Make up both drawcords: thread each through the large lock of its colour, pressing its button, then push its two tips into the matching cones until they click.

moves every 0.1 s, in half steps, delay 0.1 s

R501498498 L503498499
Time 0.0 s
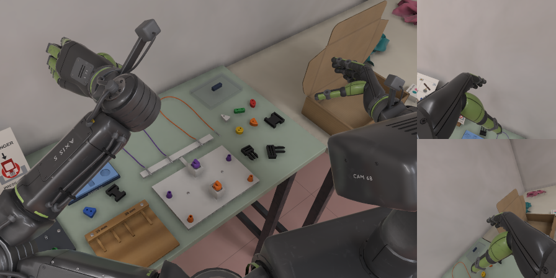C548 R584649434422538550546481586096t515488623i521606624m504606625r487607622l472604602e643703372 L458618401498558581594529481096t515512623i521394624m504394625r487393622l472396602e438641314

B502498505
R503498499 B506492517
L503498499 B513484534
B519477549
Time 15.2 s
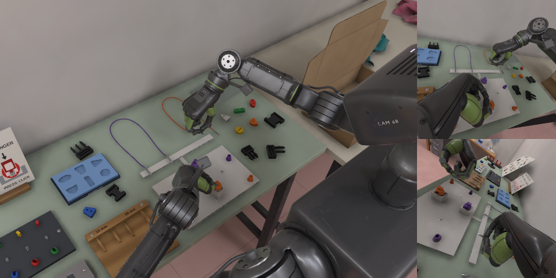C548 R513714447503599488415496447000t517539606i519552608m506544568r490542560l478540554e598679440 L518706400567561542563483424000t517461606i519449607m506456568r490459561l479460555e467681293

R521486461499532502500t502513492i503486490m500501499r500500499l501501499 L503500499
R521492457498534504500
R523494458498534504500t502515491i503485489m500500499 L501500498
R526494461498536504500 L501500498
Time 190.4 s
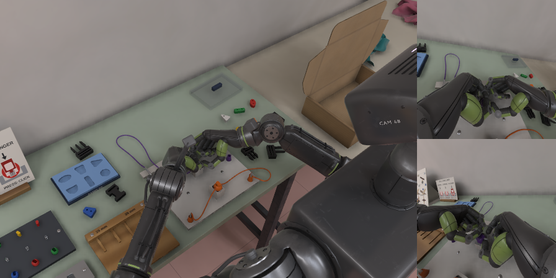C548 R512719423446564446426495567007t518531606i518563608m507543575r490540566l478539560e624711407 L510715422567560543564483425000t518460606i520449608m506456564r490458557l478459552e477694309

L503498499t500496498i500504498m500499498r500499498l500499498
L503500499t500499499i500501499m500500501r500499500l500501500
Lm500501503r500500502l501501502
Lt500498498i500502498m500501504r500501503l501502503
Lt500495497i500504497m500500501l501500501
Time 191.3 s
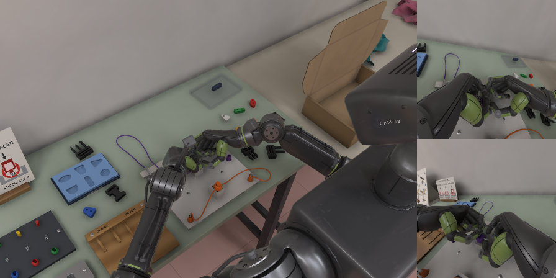C548 R512719423446564446426495567007t518531606i518563608m507543575r490540566l478539560e624711407 L510715422567560543564483425000t518460606i520450607m506455564r490457557l478459552e477694309

Lt501493497i501506497
hold
Li499506496
hold
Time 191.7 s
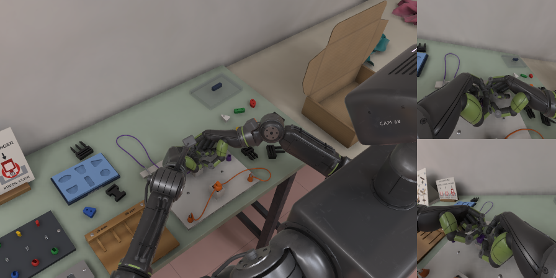C548 R512719423446564446426495567007t518531606i518563608m507543575r490540566l478539560e624711407 L510715422567560543564483425000t518460606i521450608m506455563r490457556l478459551e477694309

L501502498
L501504498t501493496
L501504498
hold
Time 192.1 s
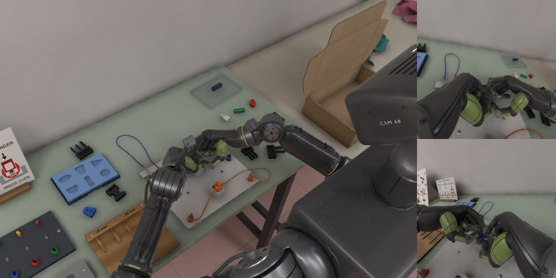C548 R512719423446564446426495567007t518531606i518563608m507543575r490540566l478539560e624711407 L510715422567560543564483425000t518460606i519450607m506455563r490457556l478459551e477694309

hold
Rt500504500i500495500
hold
Ri500494500
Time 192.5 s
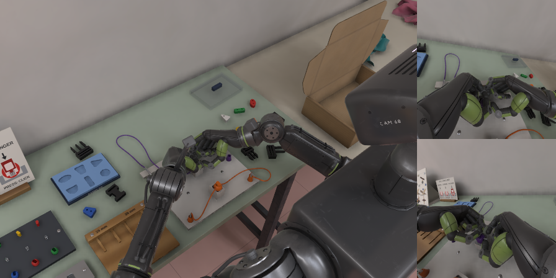C548 R512719423446564446426495567006t518532606i518562608m507543575r490540566l478539560e624711407 L510715422567560543564483425000t518460606i519450607m506455563r490457556l478459551e477694309

Rt500498500i501494500
Rt500497500i501494499
Rt500498500i500499499
Rt500502499i500498498m500500499r500500499l500500499
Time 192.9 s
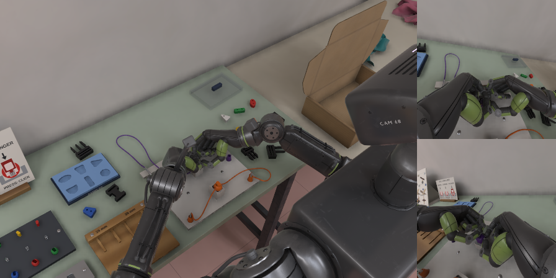C548 R512719423446564446426495567001t518533606i519555609m507543575r490540566l478539560e624711407 L510715422567560543564483425000t518460606i519450607m506455563r490457556l478459551e477695309

Rt501505498i501496497m500500497r500500497l501500497
Rt501506498i501495498
Rm500500497r500500497l501500497
Rt500505498i501496498m500500497r500500497
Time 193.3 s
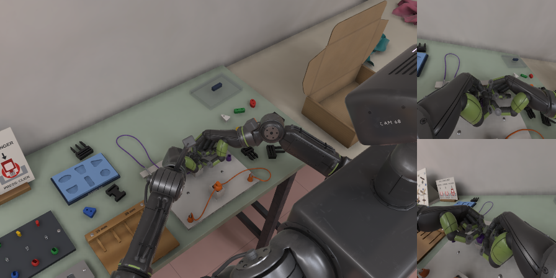C548 R512719423446564446426495567000t518536605i519552606m507543572r490540564l479539557e624711407 L510715422567560543564483425000t518460606i519450607m506455563r490457556l478459551e477695309

Rt500506497i501495497m500500497r500500497l500500498
Ri501494497m500500497r500500497l500500498
Rt500506497m500500497r500500497l500501498
Rm500500497l500501498
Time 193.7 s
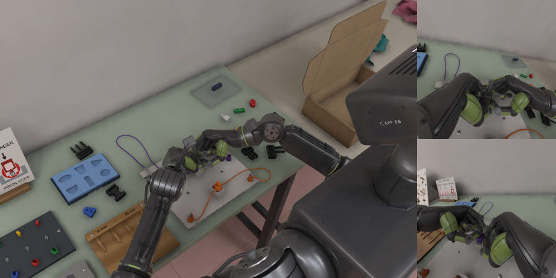C548 R512719423446564446426495567000t518536606i520552607m507544568r491540560l479539555e624711407 L510715422567560543564483425000t518460606i519450607m506455563r490457556l478459551e477695309

Rt500507497m500500497r500501498l500501498
hold
Ri500494497m500501498r499501499l500501499
hold
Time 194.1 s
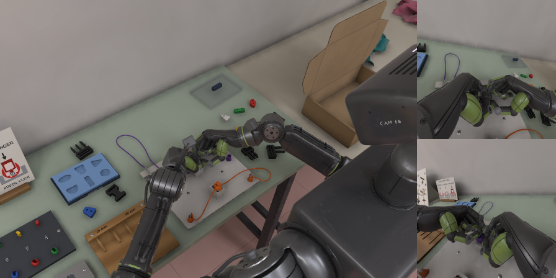C548 R512719423446564446426495567000t518536606i520552607m507544565r491540557l479541552e624711407 L510715422567560543564483425000t518460606i519450607m506455563r490457556l478459551e477695309

hold
R503500499m500501499r500502499l500501499
R504500502
R507500503500506500500
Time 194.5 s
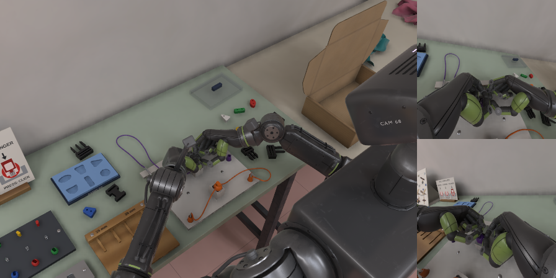C548 R512719423446564446426495567000t518536606i519552607m507545563r490541557l478542551e624711407 L510715422567560543564483425000t518460606i519450607m506455563r490457556l478459551e477695309

R514500508500510500500
R519498511500512500500
R521500511500514500500
R521500511503514499500
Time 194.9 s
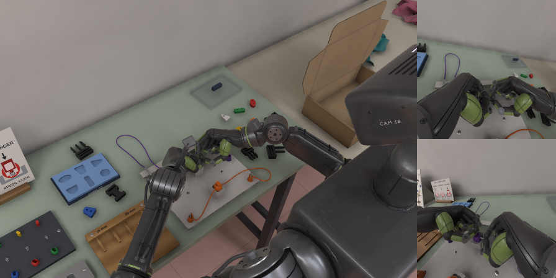C548 R515720425443564449431495572000t518536606i519552607m507545563r490543556l478542551e627712405 L510715422567560543564483425000t518460606i519450607m506455563r490457556l478459551e477695309

R520502513504512495500
R519506512509508489500
R516512509513504484500
R514512508517502481500
